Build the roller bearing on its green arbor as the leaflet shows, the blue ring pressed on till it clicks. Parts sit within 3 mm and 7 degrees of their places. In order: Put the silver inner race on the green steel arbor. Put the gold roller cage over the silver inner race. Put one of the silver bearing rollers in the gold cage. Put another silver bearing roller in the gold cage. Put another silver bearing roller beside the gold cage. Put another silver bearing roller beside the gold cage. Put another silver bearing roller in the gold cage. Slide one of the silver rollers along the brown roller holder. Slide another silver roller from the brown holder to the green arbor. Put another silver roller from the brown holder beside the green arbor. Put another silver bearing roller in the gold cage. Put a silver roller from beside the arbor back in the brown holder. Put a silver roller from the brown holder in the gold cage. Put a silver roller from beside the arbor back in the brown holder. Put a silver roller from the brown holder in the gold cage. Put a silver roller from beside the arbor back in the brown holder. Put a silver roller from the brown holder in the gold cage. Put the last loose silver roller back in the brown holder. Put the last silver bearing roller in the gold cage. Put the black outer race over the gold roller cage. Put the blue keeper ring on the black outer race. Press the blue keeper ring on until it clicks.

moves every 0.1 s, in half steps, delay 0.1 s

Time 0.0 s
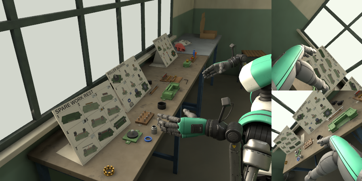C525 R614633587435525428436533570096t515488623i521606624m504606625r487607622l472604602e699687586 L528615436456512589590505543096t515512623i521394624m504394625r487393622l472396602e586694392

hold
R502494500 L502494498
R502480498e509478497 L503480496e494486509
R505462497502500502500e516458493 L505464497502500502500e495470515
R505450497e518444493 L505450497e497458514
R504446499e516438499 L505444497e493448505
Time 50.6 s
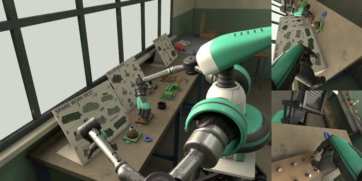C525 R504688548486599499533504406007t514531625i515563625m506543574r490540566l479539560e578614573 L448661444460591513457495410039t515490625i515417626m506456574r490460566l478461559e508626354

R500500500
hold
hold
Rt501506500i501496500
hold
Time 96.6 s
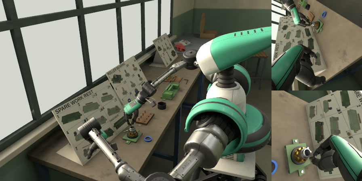C525 R484678521497600508406500467000t515537624i517555626m507543569r490540561l478540556e576605572 L448661444460591513457495410039t515490625i515417626m506456574r490460566l478461559e508626354

R495506495478498478500
R498506498
R500506500
R502506500e500498500
R502508500t500502499i500497499m500501499r500501499l501500499e496494497
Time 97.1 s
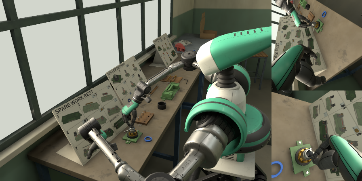C525 R484680520506600499406505466000t516540623i517552625m507543569r490540561l478540556e574606571 L448661444460591513457495410039t515490625i515417626m506456574r490460566l478461559e508626354

R500506500e500500500
Rt499502501i500498500m500500506r500500505l500499504e500502500
Rt499502501
R500500500t500503500
Ri500497499m500500501
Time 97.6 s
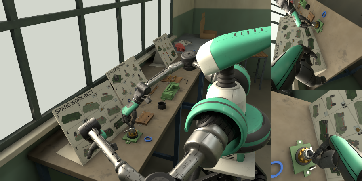C525 R484680520506600499406505466000t515540625i516552626m507543574r490540565l478539559e574606571 L448661444460591513457495410039t515490625i515417626m506456574r490460566l478461559e508626354

Rt501505498i501495498m500500497r500500498l501500498
Rr500500497
Ri501495499m500500497r500500497l501500497
R500498500m500500497r500500497
R500496502t500504499r500501498l500501498
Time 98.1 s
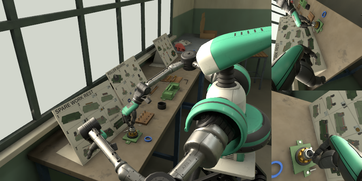C525 R484681520506600499406505466000t515541624i517552626m507543571r490540563l479539557e573606571 L448661444460591513457495410039t515490625i515417626m506456574r490460566l478461559e508626354

R499492504t500503499i500496498
R499486504t500498500i499502500m500500502r500500502l500500501
R499478504t500493500i499509500m500500504r500499503l501498503
R499470504t500492500i499510500m500500505r500499503l500499504
R509474520502500500500t500497500i499505500r500500502l500500502
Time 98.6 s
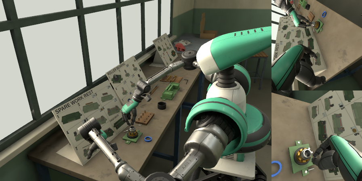C525 R483676522506600499406505466001t515535624i516558625m507543573r490540564l479539558e575604571 L448661444460591513457495410039t515490625i515417626m506456574r490460566l478461559e508626354

R522486549504500501500t500496500i499504500r500500502l500500501
R533500573506500503500e555504522
R541508589508500503500e563504522
R542514593508500503500e567506520
R542516593508500503500i500501500
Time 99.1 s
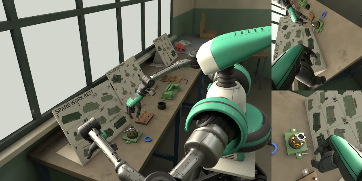C525 R492676541503600504406504466007t515531624i515562625m507544574r490540566l479539559e589605576 L448660444460591514457495410039t515490625i515417626m506456574r490460566l478461559e508625354

R542518593508500503500
R540514593508500503500
R540516593509500504500
R540516593509500504500
R534518579508500503500
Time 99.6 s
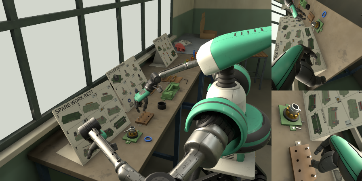C525 R502681566500599512406504467007t515531624i515562625m507544575r490540566l479539559e606610579 L448660444460591514457495410039t515490625i515417626m506456574r490460566l478461559e508626354

R526524558
R514528533502500500500e510502500
R507528516
R501520504
hold
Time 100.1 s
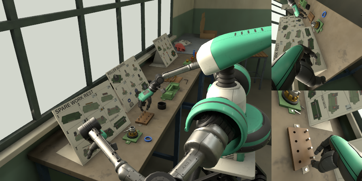C525 R506687575499599514406504467007t515531624i515562625m507544575r490540566l479539559e609611579 L448661444460591513457495410039t515490625i515417626m506456574r490460566l478461559e508626354

R498502500
Rt500502500i500498500
Rt500504499i500496499m500500499r500500499
Rt500502500i500498500m499500500r500501500
Rt500502499i500498499m500500499
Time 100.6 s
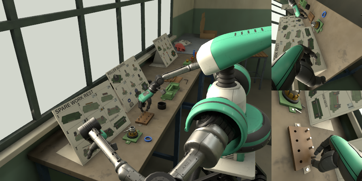C525 R506688575499599514406504467004t515533624i516560625m507544574r490540566l479539559e608612579 L448661444460591513457495410039t515490625i515417626m506456574r490460566l478461559e508626354

Rt500502499i500497499m500500497r500500498l500501498
Rt500499500i500499500m500500501r500499500l501500500
Rt500501500i500498500m500500499r500500499l501500499
Ri500499500m500500498r500501498l500500498
Rt500502500m500500497r500500497l500500498
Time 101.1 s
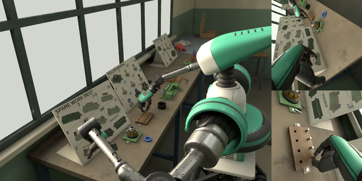C525 R506688575499599514406504467000t515535623i516557625m506544572r490540564l479539558e608612579 L448661444460591513457495410039t515490625i515417626m506456574r490460566l478461559e508626354

Rt500498501i499503501m500500502r500500502l500500502
R502500500t500498501m500500502r500500502l500500502
R502500500502500500500m500500502r500500502
Ri500501500m500500501r500500501l500500501
hold
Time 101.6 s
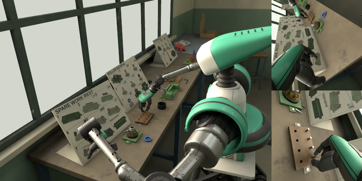C525 R506688575499599515406504467004t515533624i516560625m506543574r490540565l478539559e608612579 L448661444460591513457495410039t515490625i515417626m506456574r490460566l478461559e508626354

hold
hold
R500498500498500500500
hold
hold
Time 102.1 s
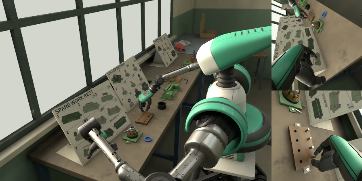C525 R506687575499599514406504467004t515533624i516560625m507544574r490540566l478539560e608612579 L448661444460591513457495410039t515490625i515417626m506456574r490460566l478461559e508626354

hold
R500500500
R500502500
hold
hold
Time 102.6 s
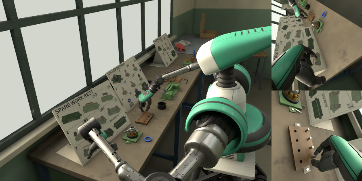C525 R506688575499599514406504467004t515533624i516560625m507544574r490540566l478539560e608612579 L448661444460591513457495410039t515490625i515417626m506456574r490460566l478461559e508626354

hold
Rt500505500i500495500
hold
Rt500505500i501495500
Rt500501500
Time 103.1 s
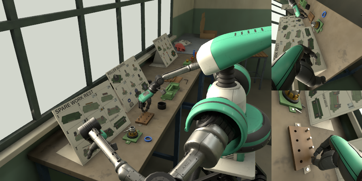C525 R506688575499599514406504467000t515537625i516557626m506544574r490540566l478539560e608612579 L448661444460591513457495410039t515490625i515417626m506456574r490460566l478461559e508626354

Rt501504498i501495498m500500499r500500499l501500499
Rm500500497r500500497l501500498
Rt500506498i500495498l501500497
Rt500506499m500500497r500500497
Ri501495499m500500497l500501498
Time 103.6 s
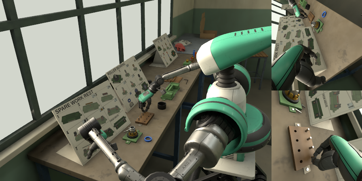C525 R506688575499599514406504467000t515537624i516556625m507544571r490540563l479539557e608612579 L448661444460591513457495410039t515490625i515417626m506456574r490460566l478461559e508626354

Rr500501498
hold
hold
R500498500
R500496500
